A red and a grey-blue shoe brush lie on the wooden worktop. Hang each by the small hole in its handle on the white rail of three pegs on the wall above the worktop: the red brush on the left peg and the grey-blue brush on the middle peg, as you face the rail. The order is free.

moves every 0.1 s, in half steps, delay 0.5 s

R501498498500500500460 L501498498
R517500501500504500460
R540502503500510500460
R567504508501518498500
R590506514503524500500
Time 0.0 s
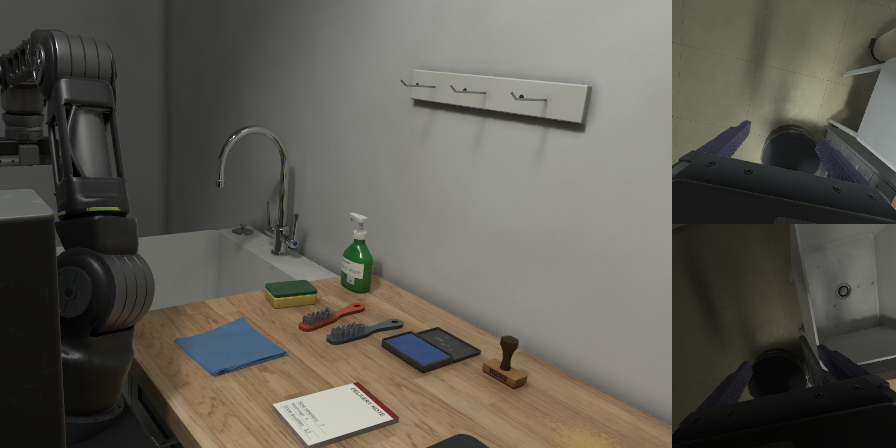C515 R357585532500600500581500558110e410510466 L277585474500600500581500558110e321510402

R603508514503526500460
R610510511501528498467
R610510508502528497500
R608510507502528497500
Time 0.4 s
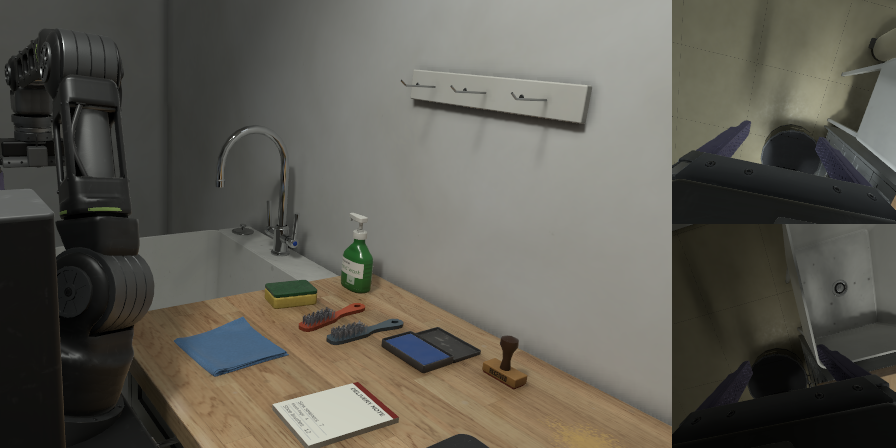C515 R366586534500600500585500552100e415508465 L277585474500600500581500558110e321510403

R606510503501528498500
R607510502501528498500
R608510500502528497500
R608512494504528498500
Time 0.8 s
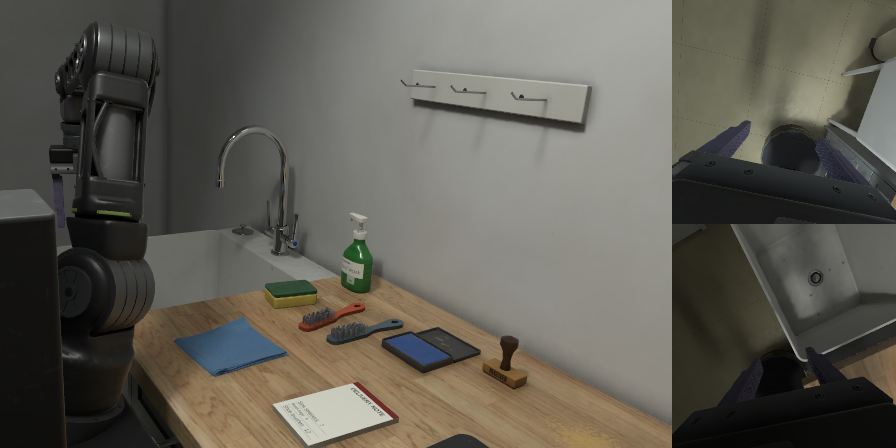C515 R389589537501600502594498533064e429506462 L277585474500600500581500558110e321510403

R607512492504528498500
R607512492503528500500
R605514488501528498500
R606514483502528497500
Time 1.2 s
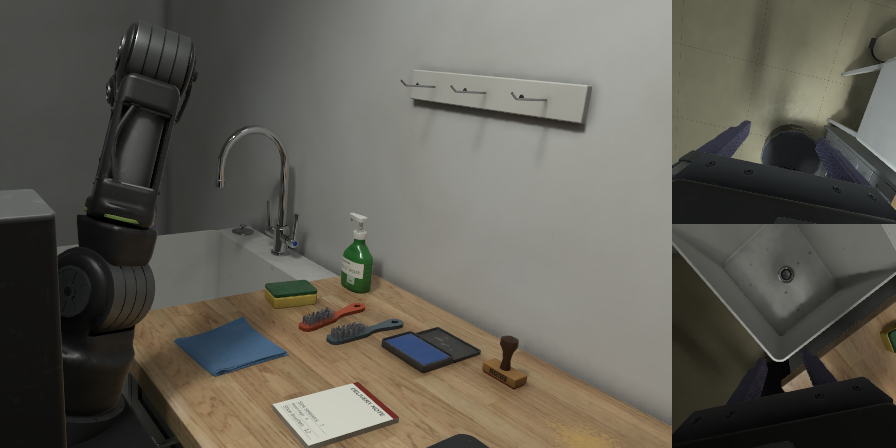C515 R413591537503600503599497512058e443506459 L277585474500600500581500558110e321510403

R605514482504528498500e553516470
R604516479503528500500e549516469
R604516476503528500500
R604516474504528498500
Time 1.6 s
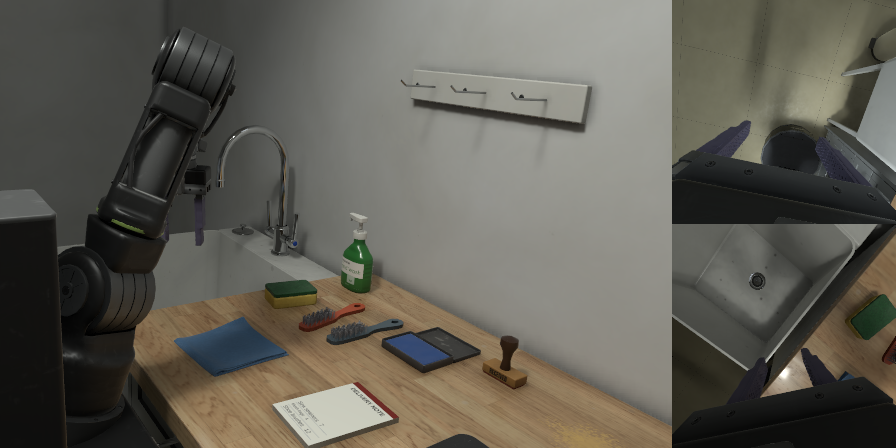C515 R436595536504600504599497490058e456508453 L277585475500600500581500558110e321510403

R602514472504528498500
R602514470503528500500
R603516468503526500500
R601518464504526498500e520512470
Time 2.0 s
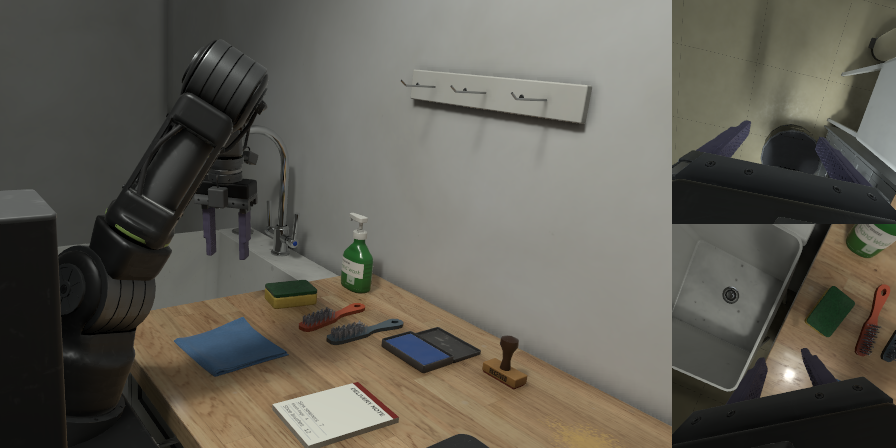C515 R460598531505600506595497469058e467511446 L277585475500600500581500558110e321510403

R598518462504526498500
R595516462504526501500
R580512468503522500500
R558510477503516500500
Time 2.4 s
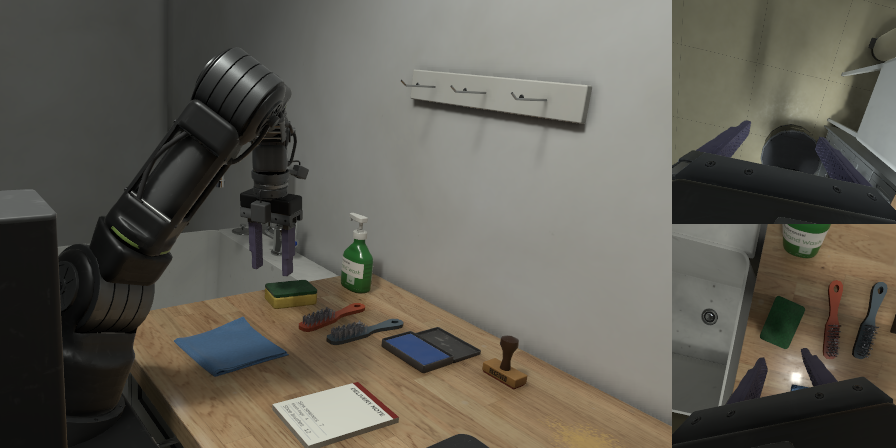C515 R482602525506600507586498449058e472513439 L277585475500600500581500558110e321510403

R532506484501508498500
R512500491
hold
hold
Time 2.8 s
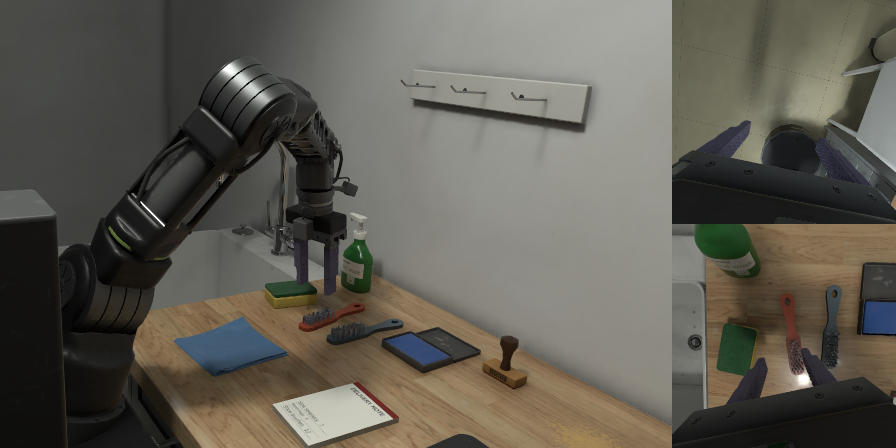C515 R503606518507599508575500434058e475515434 L277585474500600500581500558110e321510403

hold
hold
hold
R498496499
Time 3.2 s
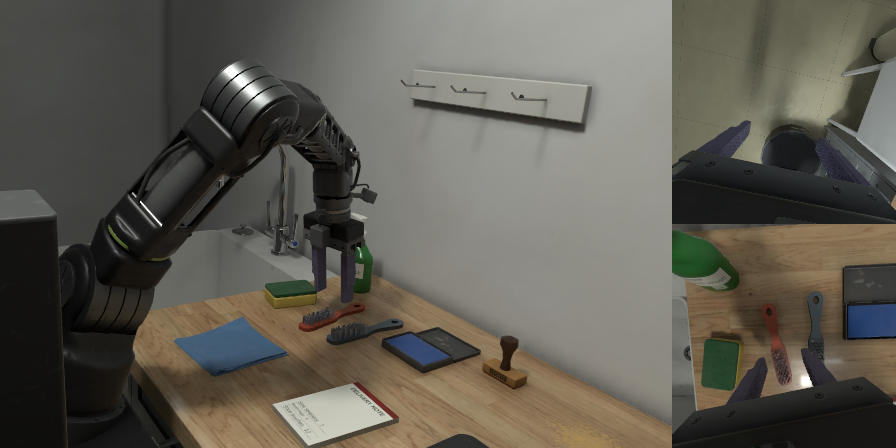C515 R507607516508599509573500431058e475515433 L277585475500600500581500558110e321510403

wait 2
R498500496
R493514500495500506500e509506517
R488528503489500511500e514512538
R486540505489500511500
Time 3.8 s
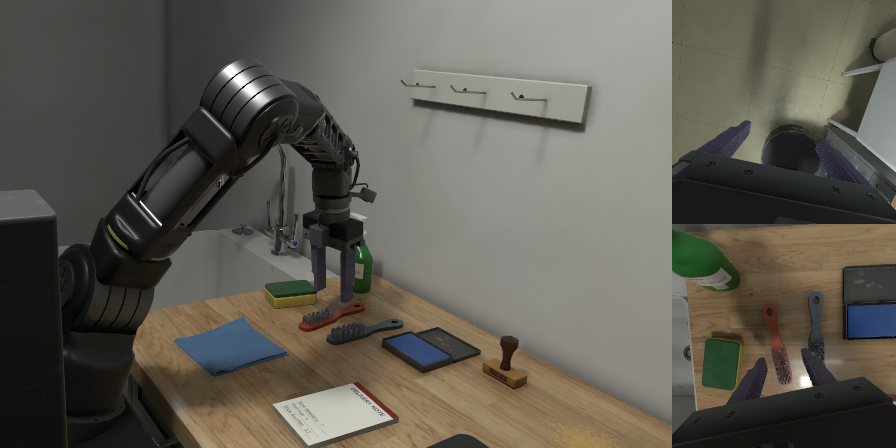C515 R507607516508599509573500432058e475515433 L277585475500600500581500558110e321510403

R489548501491500508500
R494546501
R498536499
R500520497
hold
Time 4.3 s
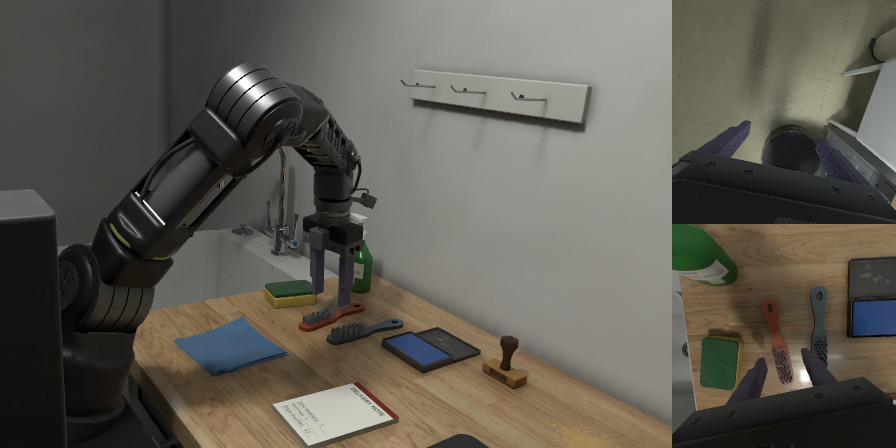C515 R505612517503600503573500432058e477517440 L277585474500600500581500558110e321510403

hold
R500496497500500500460
R500498497500500500460
R498498499500500500460
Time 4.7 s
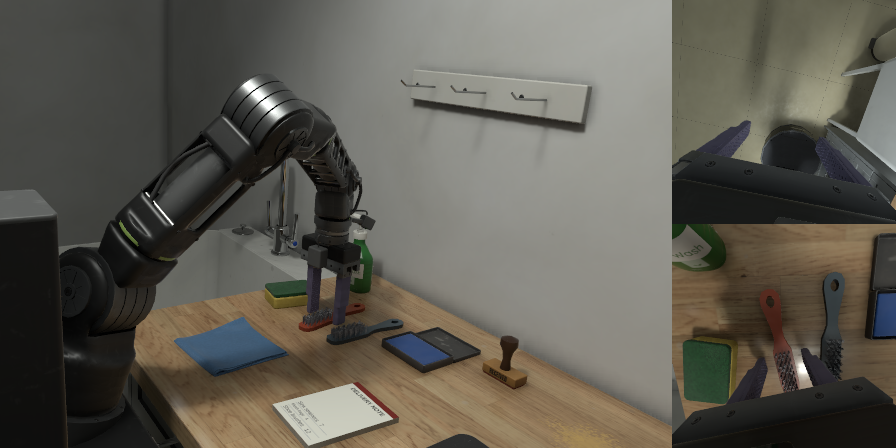C515 R504621517500600500573500431058e480520443 L277585475500600500581500558110e321510403

hold
R500498497
R500498497500500500460
R500498497500500500460
R500498497500500500467
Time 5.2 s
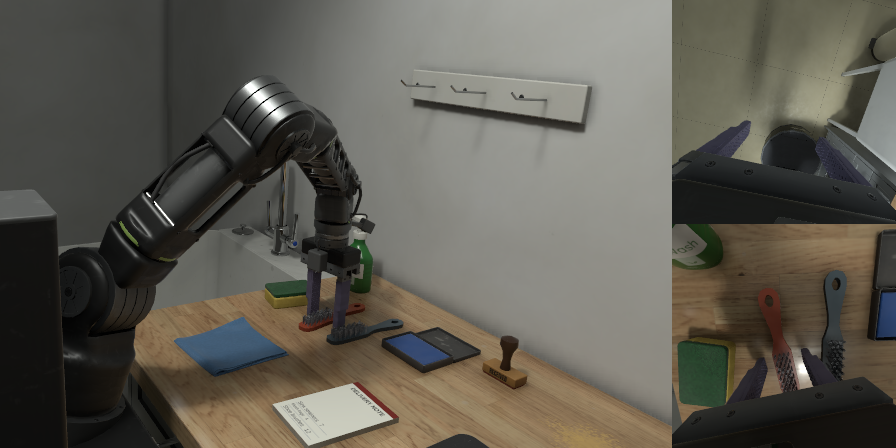C515 R504621517500600500573500432058e480520443 L277585475500600500581500558110e321510403

hold
hold
hold
hold
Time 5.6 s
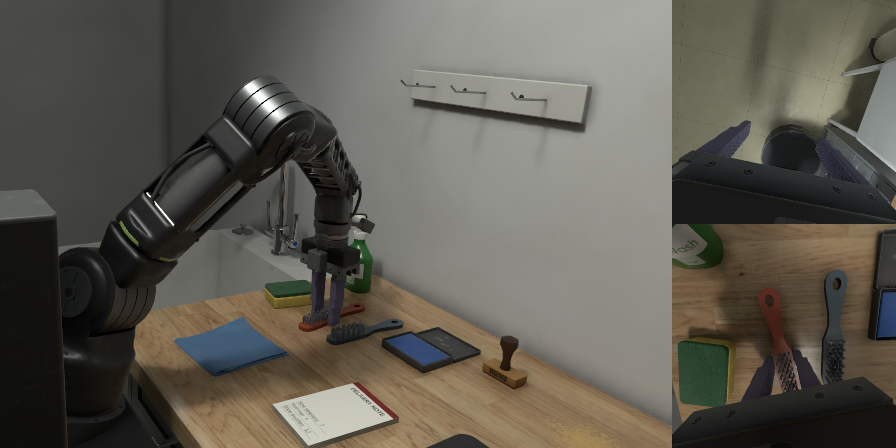C515 R504621517500600500573500432030e480520443 L277585475500600500581500558110e321510403

R500476497
R500448497501500498500
R501422498502500497500
R502406501505502494500e475478473
R505398504510502487500e479482461
R508398506515504481500e484486452
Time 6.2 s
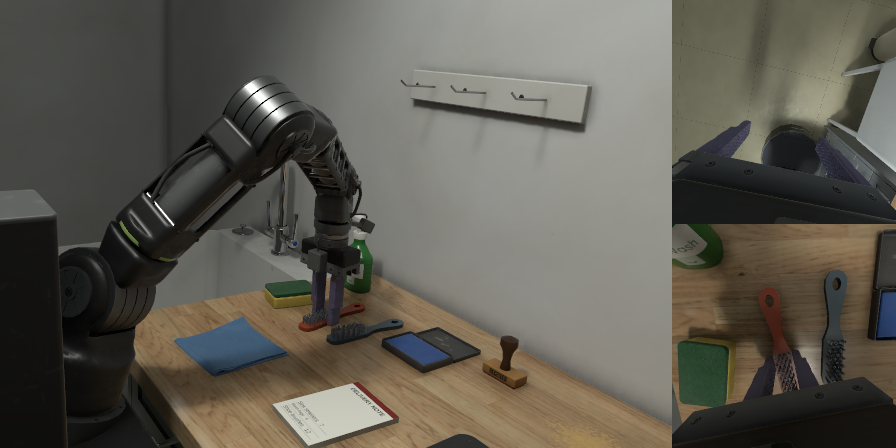C515 R504620517500600500573500432030e479519443 L277585475500600500581500558110e321510403

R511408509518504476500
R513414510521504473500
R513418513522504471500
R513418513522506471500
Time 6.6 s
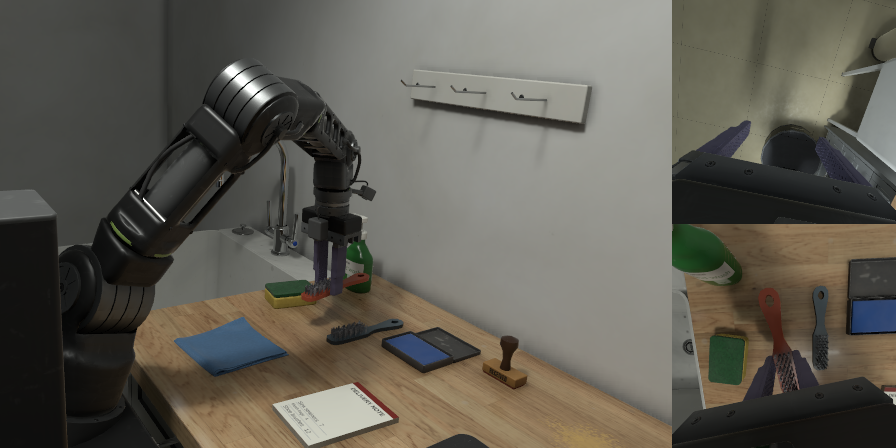C515 R505600518506600505572499431030e474514437 L277585475500600500581500558110e321510403

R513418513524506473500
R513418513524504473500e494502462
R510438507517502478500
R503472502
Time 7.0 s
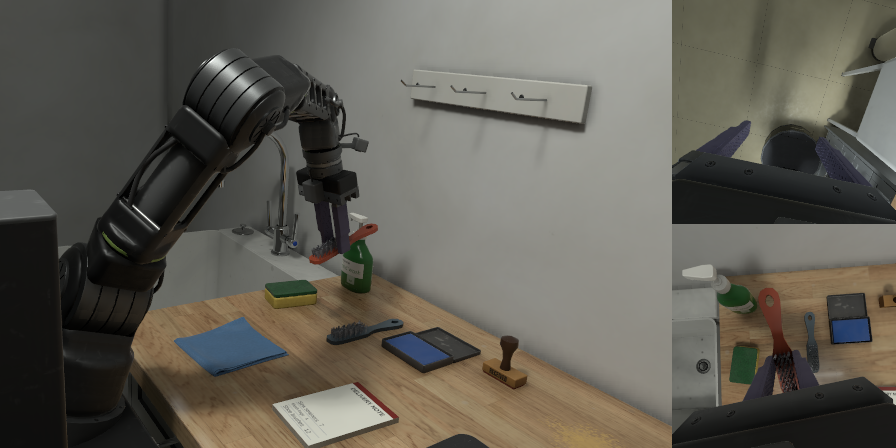C515 R508581520526595519569495428030e471513425 L277585474500600500581500558110e321510403

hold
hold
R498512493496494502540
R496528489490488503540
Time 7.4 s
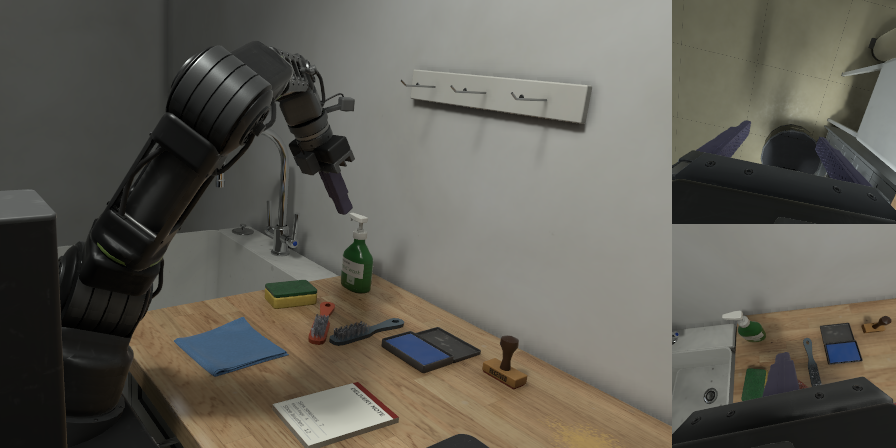C515 R510565523544584532566494425000e469513418 L277585474500600500581500558110e321510403

R494544485485482506540
R492556481481476508540
R490562480483472509540
R490562477483472509540
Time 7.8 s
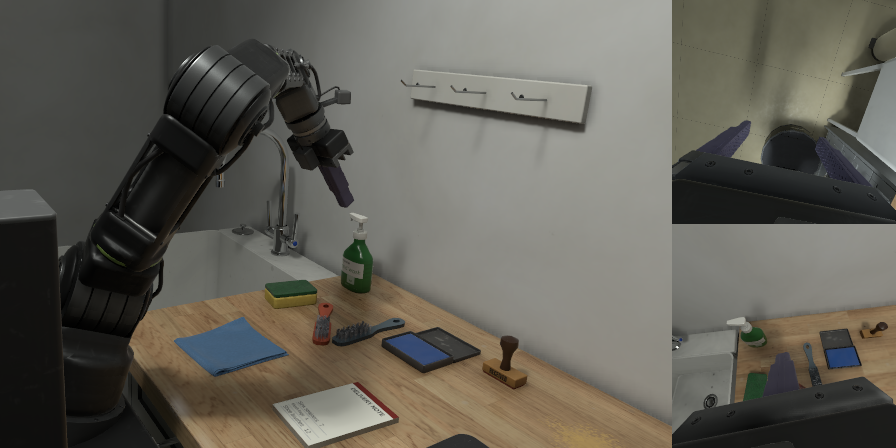C515 R510565523544584532567493426000e469513418 L277585474500600500581500558110e321510403

R490562477481472511540e524518501
R491562478481470511540e528520504
R489562479484470511532e526518502
R489562479486470512500e525518504
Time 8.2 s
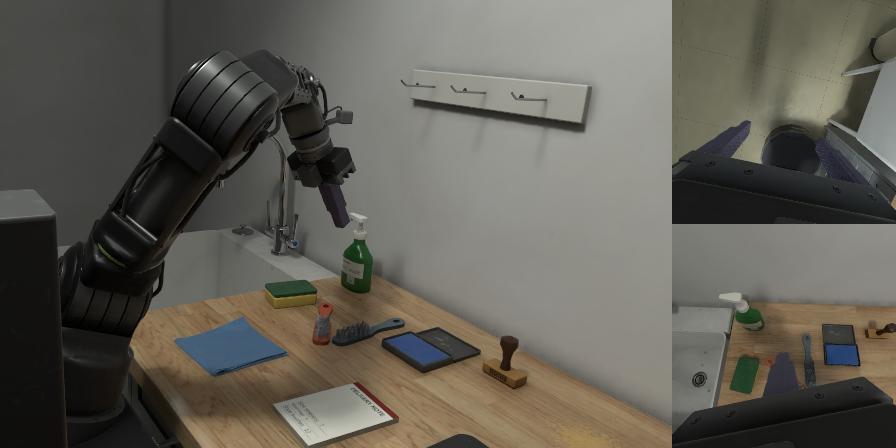C515 R509577520534590528579488440000e471514417 L277585474500600500581500558110e321510403

R490562477486470512500e526520505
R491562478487470513500e526524505
R490558480490472513500e526526505
R490554480491474511500e526526505
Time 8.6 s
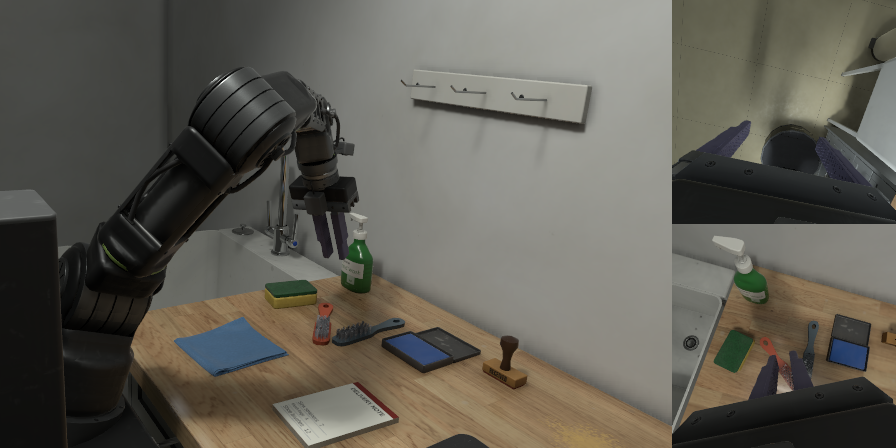C515 R506591515521595522591489461030e477518418 L277585475500600500581500558110e321510403

R492542484493478510500
R496526489495486506500
R498512493498492503500
hold
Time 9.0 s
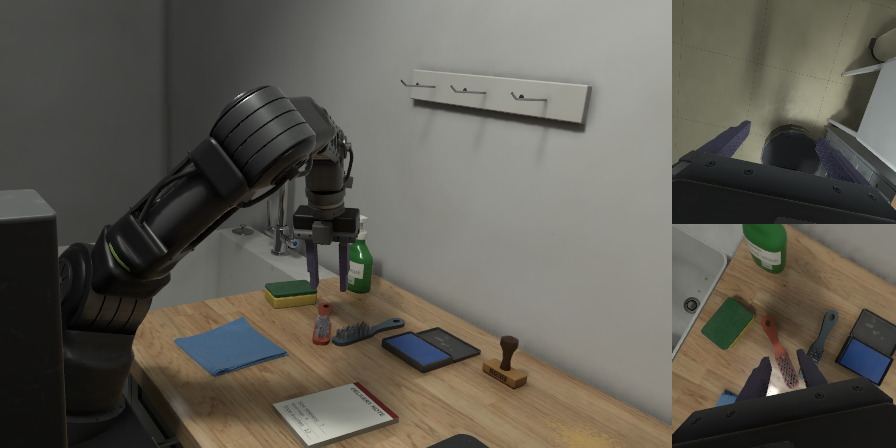C515 R504605511507598516599495484044e483523419 L277585474500600500581500558110e321510403

R498498499
hold
R498500499
R500510497496502499500
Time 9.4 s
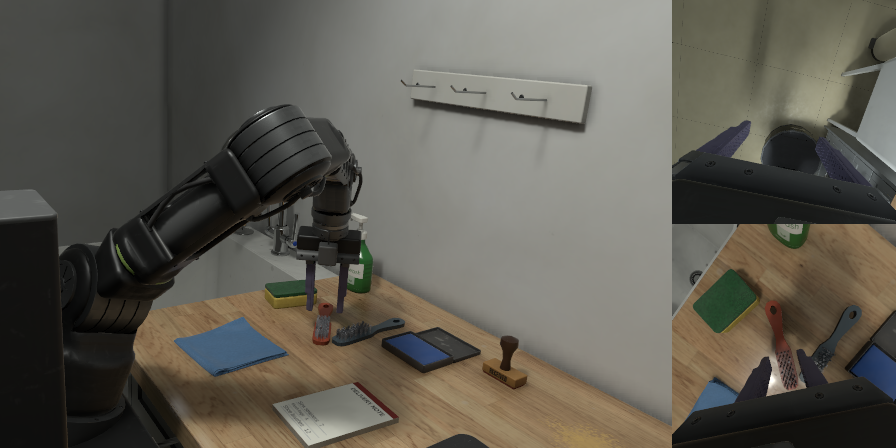C515 R503612509500599512600500496044e486527420 L277585474500600500581500558110e321510403

R499520494492502501500
R499526494489500501500
R499528494488500499500
R499524494490500500500
R499518494493500500500
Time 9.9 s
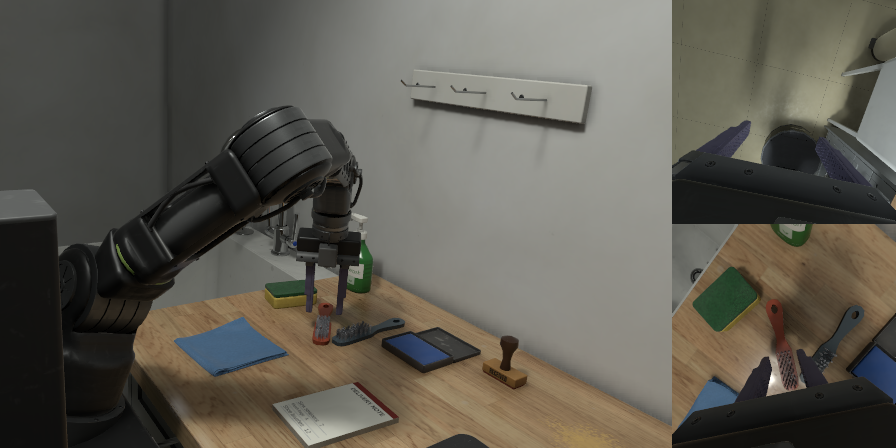C515 R503614509501599511600500496044e486526421 L277585474500600500581500558110e321510403

R500510497496500499500
hold
hold
R500498497500500500460
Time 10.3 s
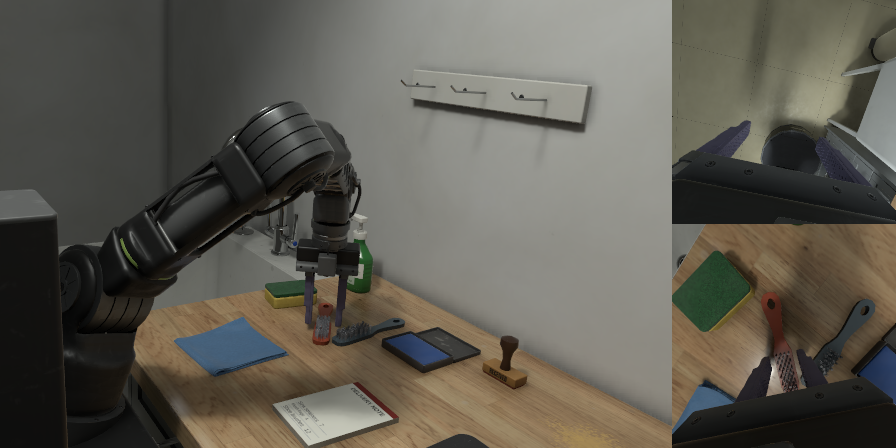C515 R503620508500600502600500496044e487526427 L277585475500600500581500558110e321510403

R500498497500500500460
R500498497500500500460
R498498499500500500460
R498498499
hold
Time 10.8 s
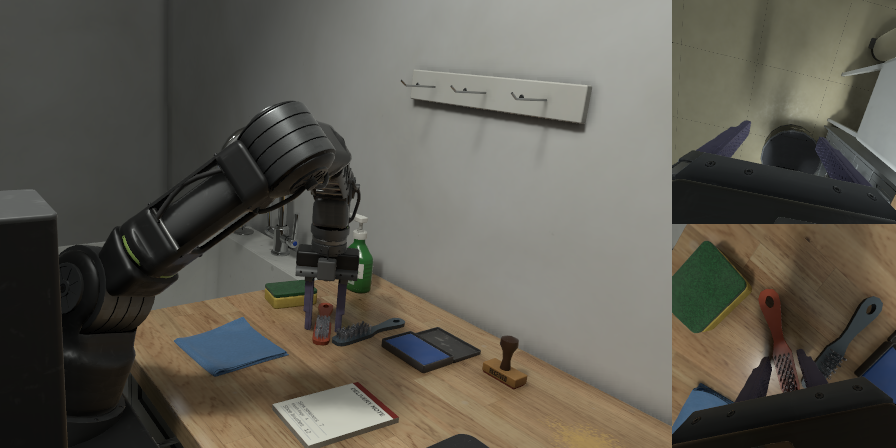C515 R503621508500600500600500496044e487526429 L277585474500600500581500558110e321510403

hold
hold
hold
hold
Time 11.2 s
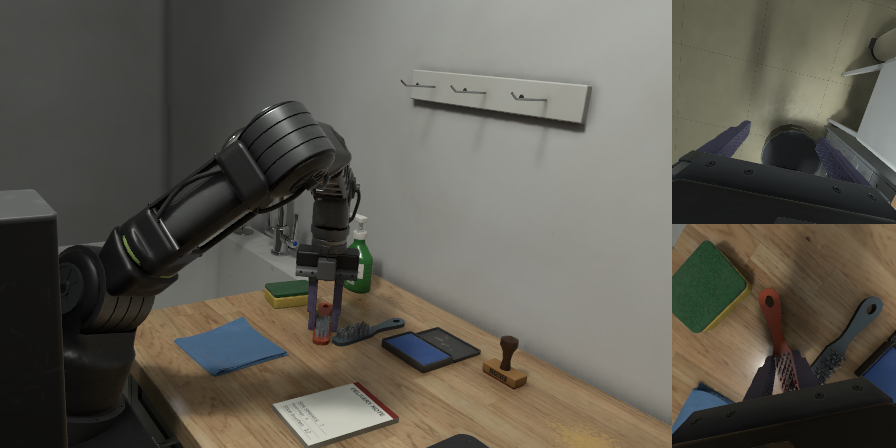C515 R503621508500600500600500496030e487526430 L277585475500600500581500558110e321510403

R500474497
R500446497501502498500e472470496
R501420498502504497500e450450499
R502402504505506494500e442448496
R505398509509512489500e448460485
R507402513513516483500e453468479
R511412516519520479500e457474474
R511422519521522479500
